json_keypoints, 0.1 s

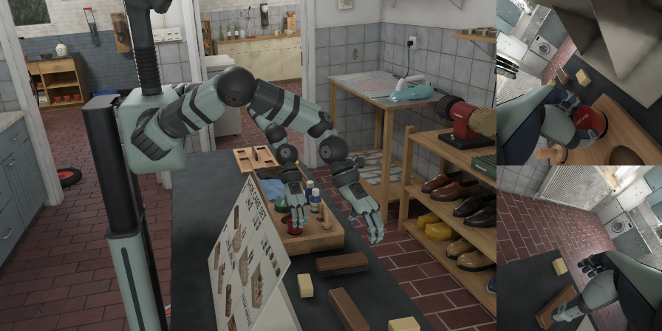R 563 -470 198, 0 0 -100, 40 -92 0, 76, tips 13 -5 105, 18 84 105, 3 84 105, -11 84 102. L 437 -233 99, 0 0 -100, -9 100 0, 37, tips 13 -14 104, 18 -64 105, 3 -64 105, -11 -58 103. Base. Camera 251 -1259 728, 6 92 -39, 99 -10 -8
{"right": {"points": [562.5, -470.5, 318.4, 543.6, -425.9, 198.6, 581.6, -514.1, 198.3], "thumb": [12.8, -4.8, 104.7], "index": [17.9, 83.7, 105.4], "middle": [3.1, 83.8, 105.3], "ring": [-11.0, 83.8, 102.0]}, "left": {"points": [437.9, -232.4, 219.3, 435.0, -204.0, 99.3, 440.0, -261.2, 99.4], "thumb": [12.7, -13.8, 104.3], "index": [17.5, -63.9, 105.2], "middle": [2.9, -63.8, 105.3], "ring": [-10.6, -57.8, 102.5]}, "base": [0.0, 0.0, 0.000]}

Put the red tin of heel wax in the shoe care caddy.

{"right": {"points": [562.5, -470.2, 318.5, 543.5, -425.8, 198.6, 581.5, -514.0, 198.4], "thumb": [12.7, -4.8, 104.7], "index": [17.8, 83.7, 105.5], "middle": [3.2, 84.0, 105.3], "ring": [-11.0, 84.0, 102.0]}, "left": {"points": [438.9, -232.9, 217.9, 436.7, -212.1, 97.9, 440.4, -254.1, 97.9], "thumb": [12.8, -28.3, 101.3], "index": [17.4, -56.1, 104.6], "middle": [3.9, -58.3, 104.4], "ring": [-10.7, -57.8, 102.5]}}
